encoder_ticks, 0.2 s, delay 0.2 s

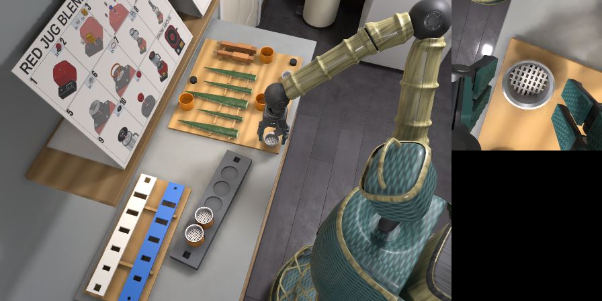R joints 162 31 27 130 -44 -57 115, 522 -180 918, -2 -2 -100, 91 42 -3, 70. Torso joints 434. Base. Camera 145 605 2223, 31 -41 -86, -80 -60 0
3887,2397,2355,3529,1547,1404,3354,70,434,0,0,2048

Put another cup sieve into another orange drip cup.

3874,2387,2348,3534,1538,1427,3359,70,434,0,0,2048
